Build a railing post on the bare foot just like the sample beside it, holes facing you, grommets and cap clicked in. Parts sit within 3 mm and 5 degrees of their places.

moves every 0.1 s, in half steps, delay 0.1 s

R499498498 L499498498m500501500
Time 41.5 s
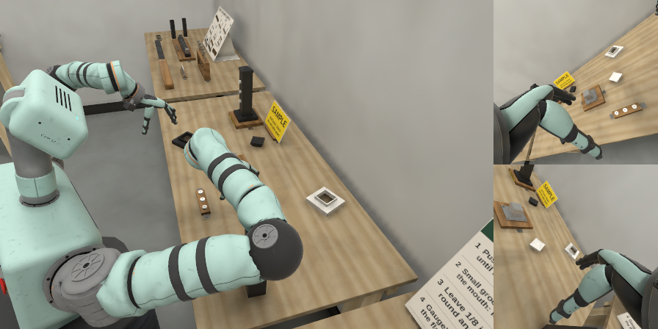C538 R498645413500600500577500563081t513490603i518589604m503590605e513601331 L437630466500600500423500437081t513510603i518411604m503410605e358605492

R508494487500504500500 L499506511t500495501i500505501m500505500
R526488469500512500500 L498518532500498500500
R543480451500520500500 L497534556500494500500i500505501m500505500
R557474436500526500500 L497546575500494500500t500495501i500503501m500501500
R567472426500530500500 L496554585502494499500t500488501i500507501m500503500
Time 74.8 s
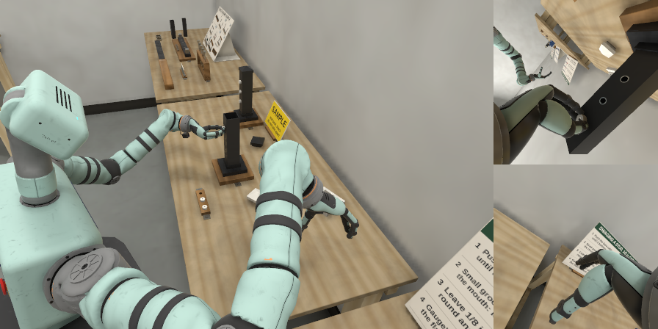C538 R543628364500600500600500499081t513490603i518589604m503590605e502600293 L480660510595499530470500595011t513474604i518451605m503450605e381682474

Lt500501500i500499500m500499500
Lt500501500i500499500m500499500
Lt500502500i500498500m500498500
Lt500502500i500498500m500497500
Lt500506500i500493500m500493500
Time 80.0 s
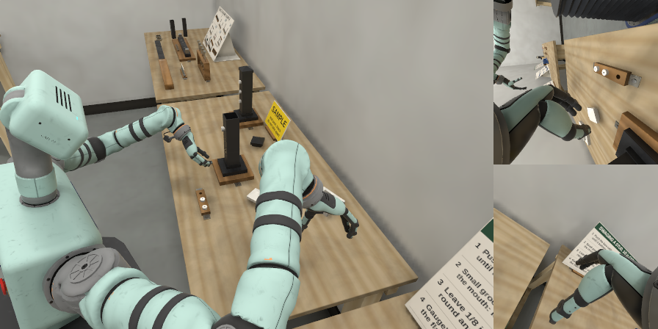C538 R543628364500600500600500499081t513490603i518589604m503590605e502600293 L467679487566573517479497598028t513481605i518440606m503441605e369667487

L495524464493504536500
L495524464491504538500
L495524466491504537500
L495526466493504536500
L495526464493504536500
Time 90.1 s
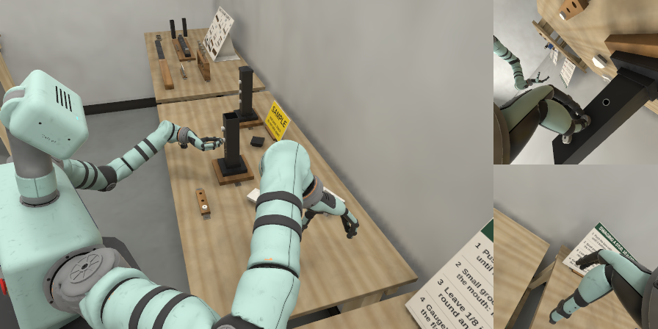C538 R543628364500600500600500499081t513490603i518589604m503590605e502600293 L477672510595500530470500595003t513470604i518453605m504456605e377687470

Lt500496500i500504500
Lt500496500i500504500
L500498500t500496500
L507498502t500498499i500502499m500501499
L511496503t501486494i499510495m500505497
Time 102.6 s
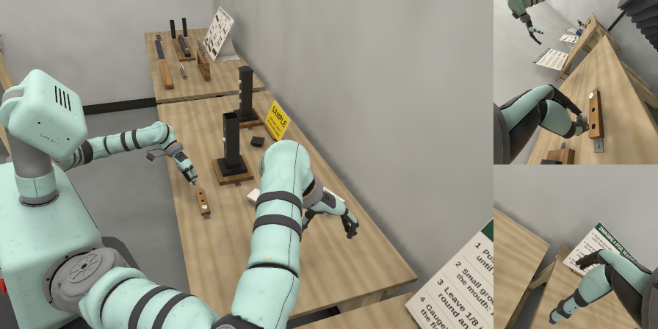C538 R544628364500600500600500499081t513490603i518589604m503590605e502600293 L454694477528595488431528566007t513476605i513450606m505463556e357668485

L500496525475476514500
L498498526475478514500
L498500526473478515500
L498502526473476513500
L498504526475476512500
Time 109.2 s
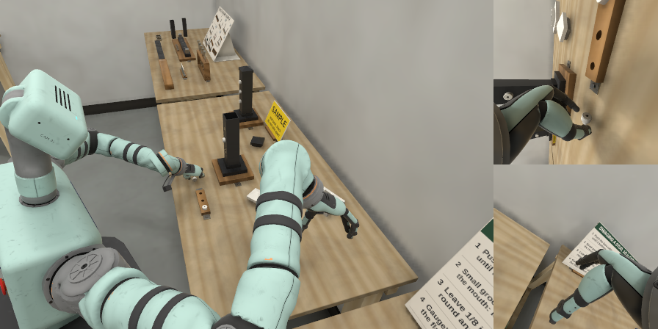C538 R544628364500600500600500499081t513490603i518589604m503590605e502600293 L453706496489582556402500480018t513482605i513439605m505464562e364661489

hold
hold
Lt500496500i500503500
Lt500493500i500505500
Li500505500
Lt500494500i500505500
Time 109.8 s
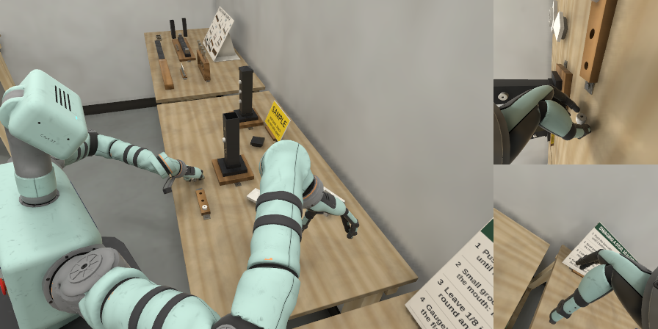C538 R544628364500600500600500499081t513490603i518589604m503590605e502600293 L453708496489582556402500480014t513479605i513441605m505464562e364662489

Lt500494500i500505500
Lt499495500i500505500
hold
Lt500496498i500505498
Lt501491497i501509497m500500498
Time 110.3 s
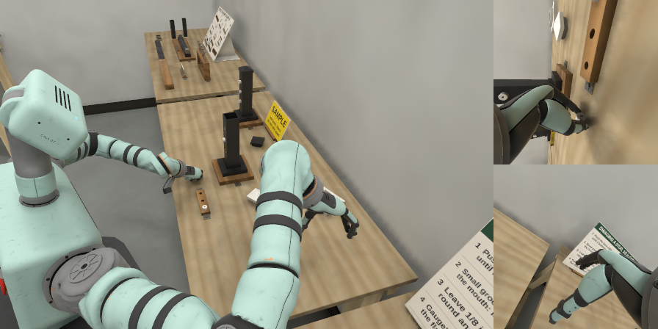C538 R544628364500600500600500499081t513490603i518589604m503590605e502600293 L453708496489582556402500480006t513473605i513446606m505464562e364662489

Lt502488496i502511496m500500497
hold
Lm500500497
Lt501488496m500500497
hold
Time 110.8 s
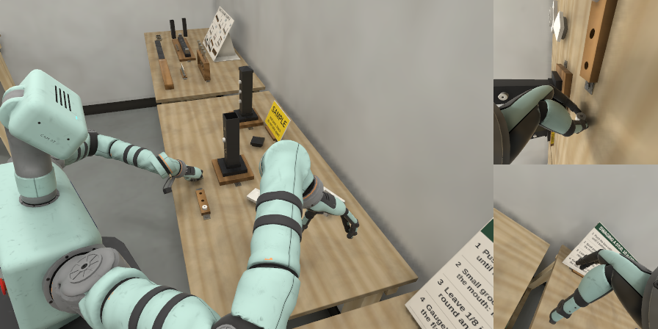C538 R544628364500600500600500499081t513490603i518589604m503590605e502600293 L453708496489582556402500480005t513473605i513447605m505463559e364662489

hold
L497474499i501511497m500500497
L499452498496500499500
L502456493484500497500
L501472491473500496500m500499498
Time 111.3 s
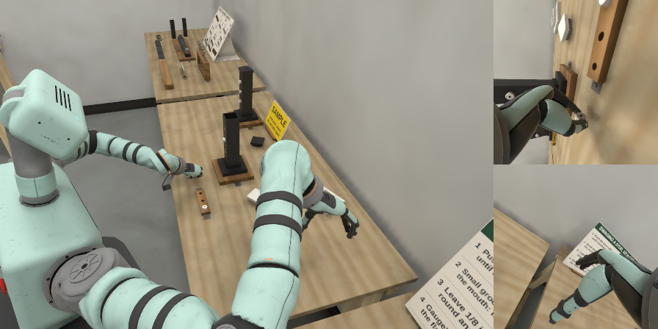C538 R544628364500600500600500499081t513490603i518589604m503590605e502600293 L453703496489583555402500480004t513472604i513447605m506463555e364659490

L503482489467502494500
L505490488464502493500
L505494488464500493500
L505494488464500493500
L503494489464502493500
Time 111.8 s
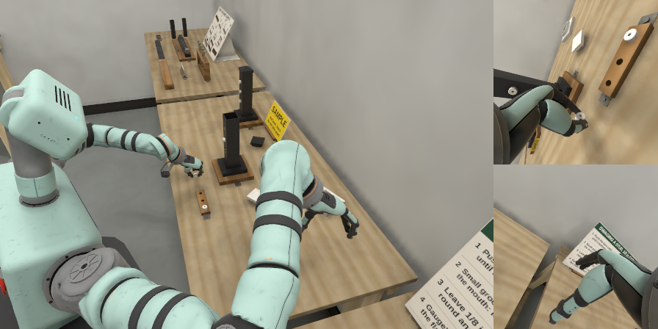C538 R544628364500600500600500499081t513490603i518589604m503590605e502600293 L454700492494596528402500481005t513472604i513447605m506462553e361654492

L503496489464502493500
L505496488464500493500
L505496488462500493500
L503498489464502493500
L503498489464502493500
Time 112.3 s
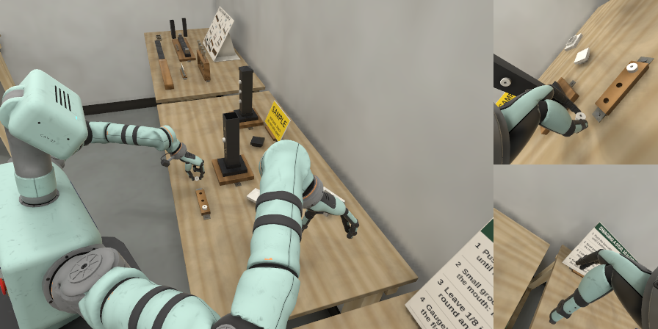C538 R543628364500600500600500499081t513490603i518589604m503590605e502600293 L456699488501600493402500482005t513472604i513447605m506462553e359653492

L504496486464500493500
L504496486464500493500
L505498488464500493500
L505498488464500493500
L504500486464502493500
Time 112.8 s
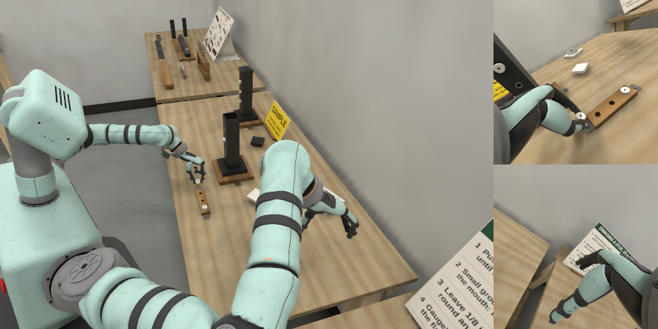C538 R543628364500600500600500499081t513490603i518589604m503590605e502600293 L458699483507591460402500482005t513472604i513447605m506462553e358656491

L504500486464502493500
L504500486465500495500
L504498486465500495500
L504500486467502494500
L503502489470502493500
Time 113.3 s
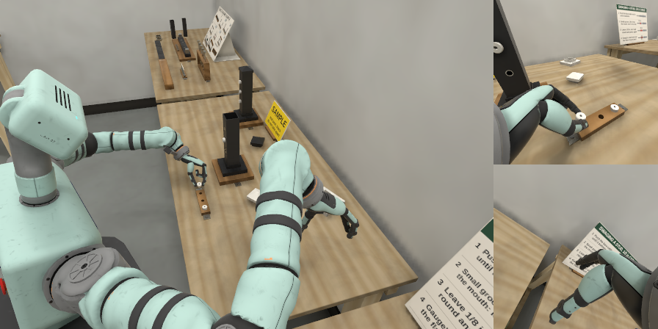C538 R543628364500600500600500499081t513490603i518589604m503590605e502600293 L460699479512572431401500483005t513472604i513447605m506462553e361664488

L501512491477500495500
L500522494487500498500
L501516496
hold
hold
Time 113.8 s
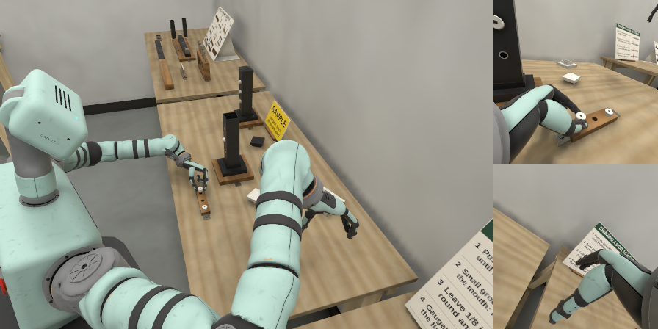C538 R544628364500600500600500499081t513490603i518589604m503590605e502600293 L461702477513558420401501484005t513472604i513447605m506462553e363670485

L497496499
hold
L497498499499498498500t501490497i502512496
L497502497
L497504497
L497504499
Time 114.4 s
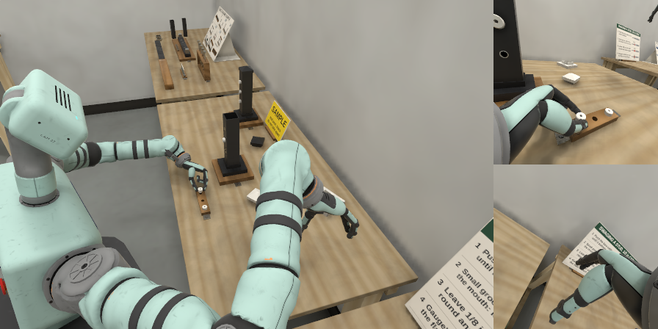C538 R544628364500600500600500499081t513490603i518589604m503590605e502600293 L460703477514558420401501483005t513472604i513447605m506462553e363671484

L498504501
L498506501
L497506499
L497506499
hold
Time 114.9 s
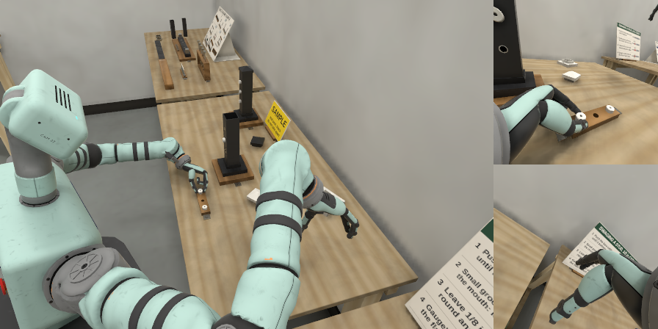C538 R544628364500600500600500499081t513490603i518589604m503590605e502600293 L460705477514558420401501483005t513472604i513447605m506462553e363672484

hold
hold
Lt500495499i501506499
Lt499500500i500501500
Lt500501500i500499500
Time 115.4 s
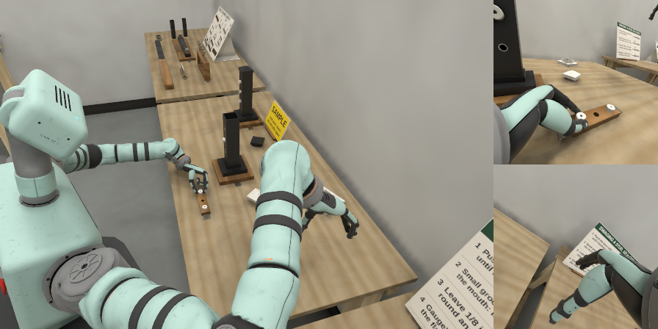C538 R544628364500600500600500499081t513490603i518589604m503590605e502600293 L460705477514558420401501483005t514472604i513447605m506462553e363672483

Lt500502500i500499500
Lt500502500i500498500
L499498498t501503500i500497500
Lt500506500i500493500m500501503
Li500492500m500501506
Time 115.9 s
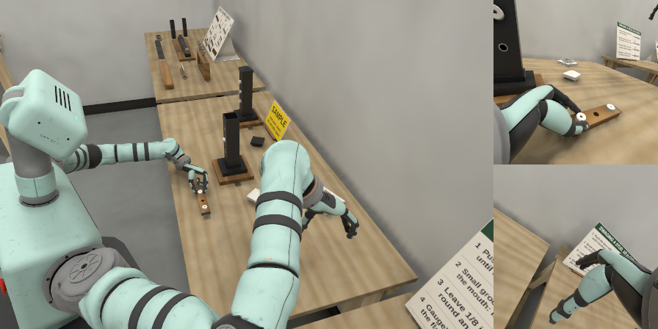C538 R543628364500600500600500499081t513490603i518589604m503590605e502600293 L460706477514558420401501483009t513475605i513445605m506462553e363672483

Lt499504500i499492500m500501506
Li499499500m500500505
Li500502500m500500504
Li500503500
hold
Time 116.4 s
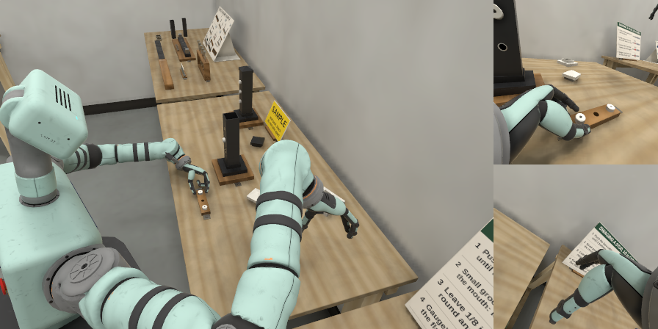C538 R544628364500600500600500499081t513490603i518589604m503590605e502600293 L460706477514558420401501483017t513480605i512438605m506464561e363672483

Li500501500
hold
L497486499
L497468499
L497458499
L497460499
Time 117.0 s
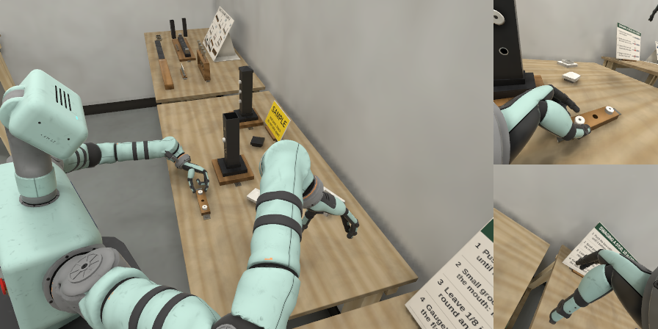C538 R544628364500600500600500499081t513490603i518589604m503590605e502600293 L460703477514558420401501483016t513481605i513440605m506464562e362671484

L497470499
L499484498
hold
hold
hold
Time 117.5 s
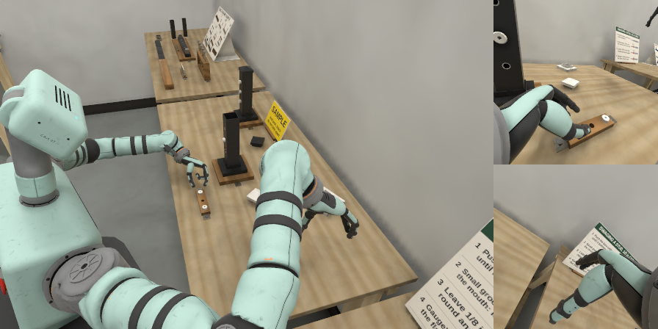C538 R544628364500600500600500499081t513490603i518589604m503590605e502600293 L460697477514558420401501483016t513481605i513440605m506464562e361668486

Lt500503500i500496501m499500504
Lt500512501i500486501m499496519
Lt500522500i502480500m498477536
Lt500526499i502477498m497456538
Lt500520498i505484498m498455524
Li504491498m501470508
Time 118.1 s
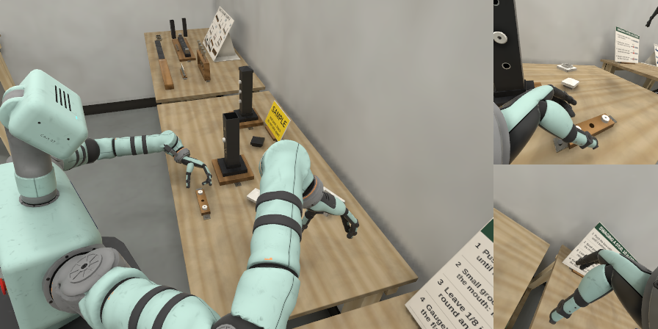C538 R544628364500600500600500499081t513490603i518589604m503590605e502600293 L460697477514558420401501483065t513504605i514417606m502436603e361668486

Lm501483500
hold
Li500499500
hold
hold
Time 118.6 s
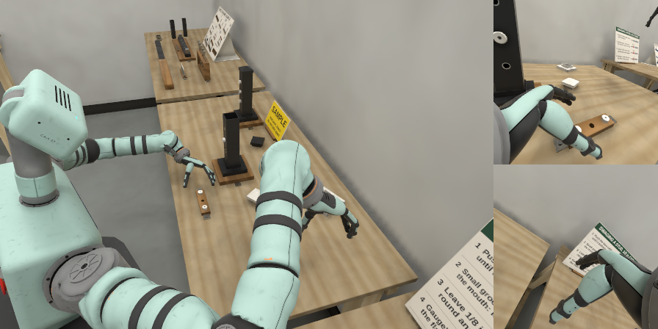C538 R543628364500600500600500499081t513490603i518589604m503590605e502600293 L460697477514558420401501483081t513510603i518411604m503411605e362668486

hold
L497496499507496502500t500495501i500502500m500502500
L499496498514492506500t500488501i500507501m500508500
L499494496520488510500t500484501i500512501m500512500
L498494494525486513500t500486500i500514500m500512500
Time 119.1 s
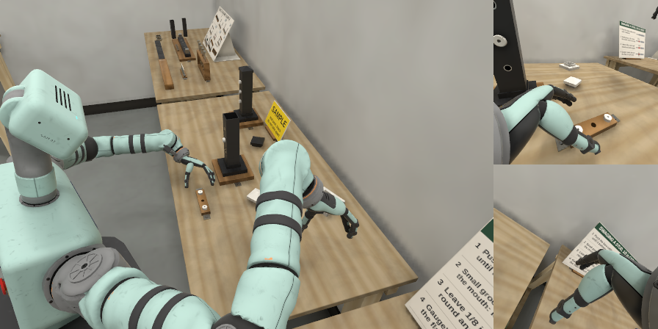C538 R543628364500600500600500499081t513490603i518589604m503590605e502600293 L460697477516564425402499479075t513503604i518416605m503415605e360666487

L498494494530486514500t500487500i500512500m500512500e492450521
L499492496531486513500t500486500i500512500m500512500
L499492496531484513500t500493500i500513500m500512500
L500494494530484514500t500495500m500512500
L500496494530486514500t500497500i500505500m500505500
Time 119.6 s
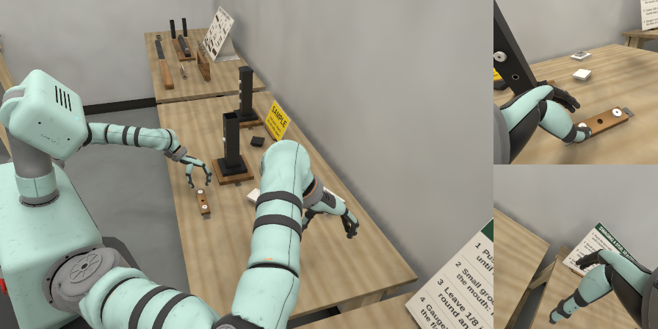C538 R544628364500600500600500499081t513490603i518589604m503590605e502600293 L460697476515584448407495464037t513485604i518436605m503434605e358654492

L500496494530486514500i500503500m500504500
L500494494531484513500t500497500m500502500
L500494494531484513500i500503500
L500494494530484514500t500499500i500501500
L500496494530484514500t500497500i500502500m500501500
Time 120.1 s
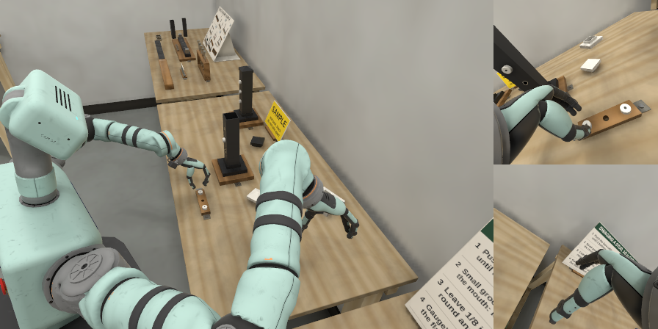C538 R544628364500600500600500499081t513490603i518589604m503590605e502600293 L461697476509597476414496450028t513482604i518441605m503440605e363649493

L501496496530486514500t500499500i500499500
L501498496527488512500
L501510496518490509500
L499520496510494505500
L497514497
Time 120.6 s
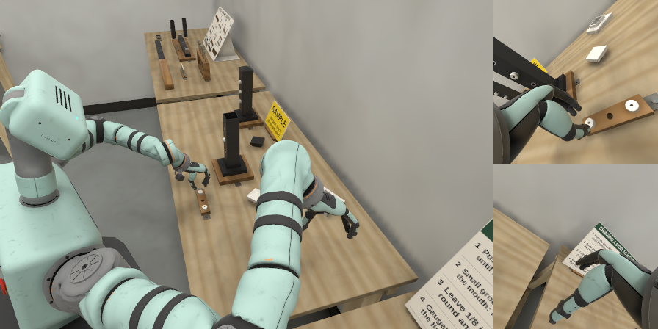C538 R544628364500600500600500499081t513490603i518589604m503590605e502600293 L461698475501600498420500440027t513480604i518441605m503441605e373651493

L497504499
hold
hold
L500508500
L500518500
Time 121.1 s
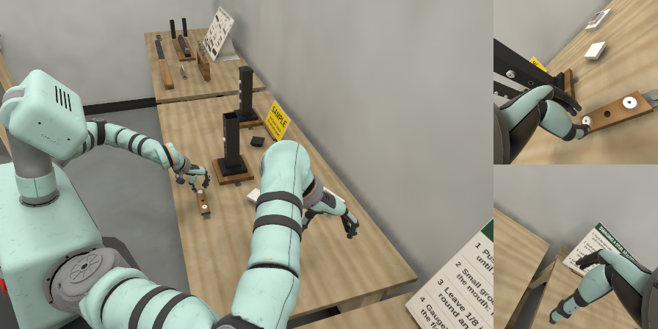C538 R544628364500600500600500499081t513490603i518589604m503590605e502600293 L461700475500600500421500439027t513480604i518441605m503441605e374652492

L497520499
L497516499
L497508499
hold
hold
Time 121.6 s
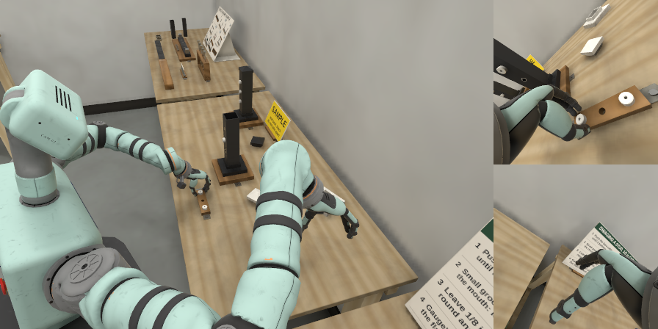C538 R544628364500600500600500499081t513490603i518589604m503590605e502600293 L461705475500600500421500439027t513481604i518441605m503441605e374655492

Lt500498500i500503500m500503500
L498498501t500495500i500505500m500505500
Li500505500m500505500
Lt500496500i500505500m500505500
Lt500496500i500505500m500505500
Lt500501500i500501500m500505500
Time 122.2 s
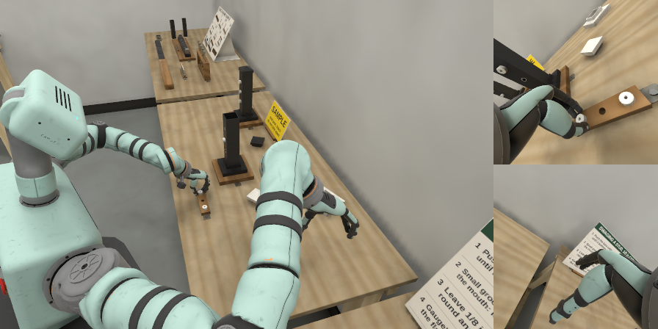C538 R544628364500600500600500499081t513490603i518589604m503590605e502600293 L461705475500600500421500439018t513476605i518445606m503447605e374655492

Lm500505500
Lt500499500i500503499m500501500
Lt500493499i500506499m500501499
Lt501490498i500507498m500502499
Lt500492498m500502499
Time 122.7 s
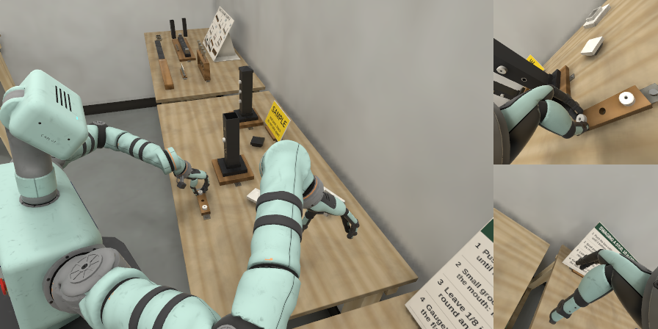C538 R544628364500600500600500499081t513490603i518589604m503590605e502600293 L461705475500600500420500439013t513475605i518449605m503449605e374655492

Lt500493498i500505499m500504499
Lt500492498i499506499
Lt501491497i499506498
Lt501490497i499506498m501504498
L497494499t501488496i500507497m501505498
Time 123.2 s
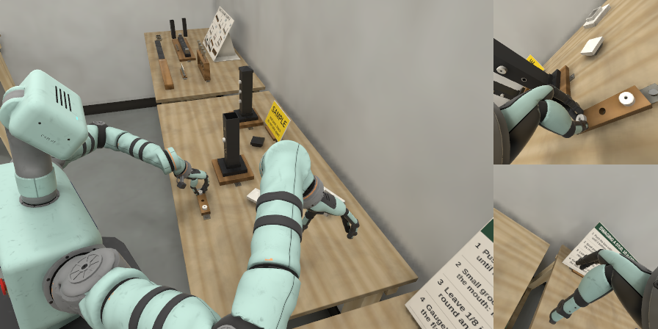C538 R544628364500600500600500499081t513490603i518589604m503590605e502600293 L461705475500600500420500439011t513474604i517450605m503450605e374655492

L496474501501500497500t500491497i500506498m501504498
L495452504500498494500t500491498
L486450515499494484500
L477460526498490473500
L472466532498488467500t501489497
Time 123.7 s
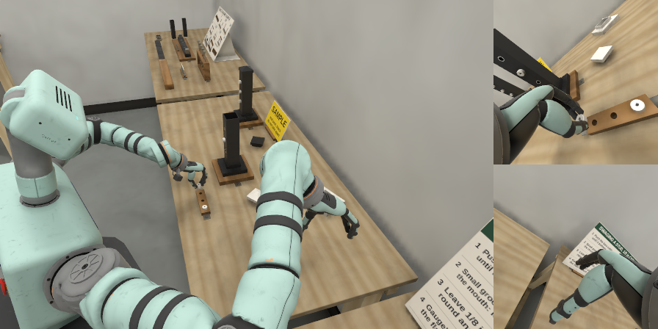C538 R544628364500600500600500499081t513490603i518589604m503590605e502600293 L460696478509600500423507437011t513474605i518451605m504450605e370651493

L473470534497486465500t501487496i499507498
L475472533495486466500t501486495m500505498
L477472533497486465500
L479472532497486465500t501487496i500508497
L481472531497488465500
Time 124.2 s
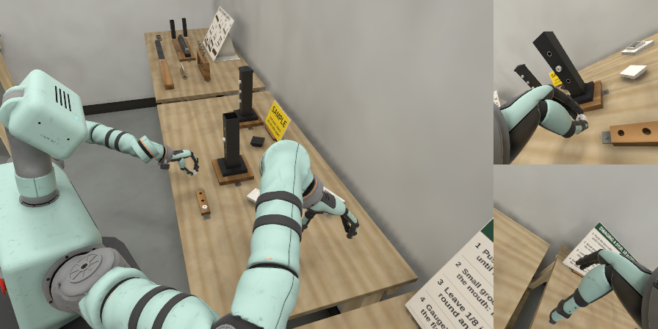C538 R543628364500600500600500499081t513490603i518589604m503590605e502600293 L454688487540592500437527427011t513473604i517450605m504450605e351649492

L484470530497488463500
L491470530497486463500
L495470531497486465500
L501468529497486465500
L507466527497486465500e493540485
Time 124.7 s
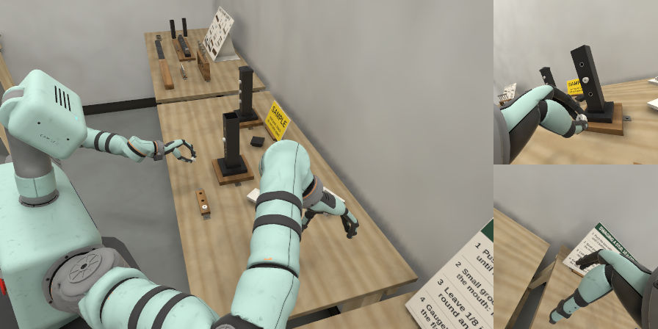C538 R543628364500600500600500499081t513490603i518589604m503590605e502600293 L452680496567574503458542420010t513473604i518451605m504450605e340652488

L510468524497486465500e503548482
L515470520499486463500e512560479
L519470519499484463500e522568476
L523472518497484465500e531572473
L526470517497486465500
